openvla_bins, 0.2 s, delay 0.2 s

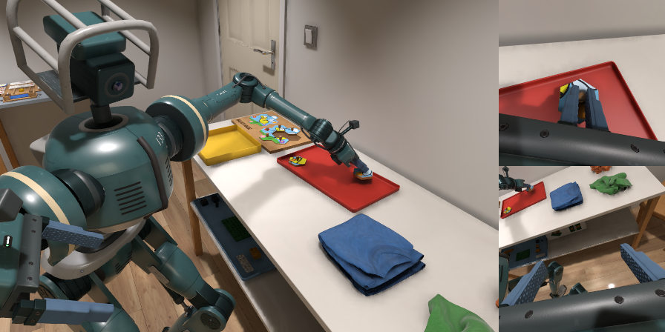R -194 135 433, 70 34 63, 42 52 -74, 110. L 382 4 1149, 76 55 35, 4 49 -87, 11. Base. Camera 1409, -3 -86 -50

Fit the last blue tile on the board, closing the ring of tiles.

128 128 128 128 128 128 255 111 112 153 127 91 106 0 128 128 128
